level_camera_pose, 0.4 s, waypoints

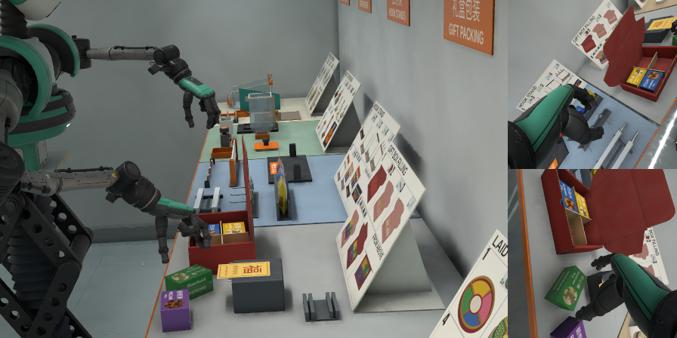R -193 592 1497, 25 93 -26, 73 -1 68, 96, tips 15 -9 124, 24 102 125, 7 102 126, -10 40 66, -21 39 59. L -178 404 2001, 0 100 -1, -90 0 43, 45, tips 15 -17 125, 24 -77 126, 7 -77 126, -10 -41 66, -21 -39 59. Base. Camera 697, -2 26 96, 100 6 0
R452648624525593474573499568096t500500500i500500500m500500500r500500500l500500500 L456601750500600499410500543045t500500500i500500500m500500500r500500500l500500500 B500500500

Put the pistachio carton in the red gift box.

R452651624524593474574500568096 L456601750500600499410500543044
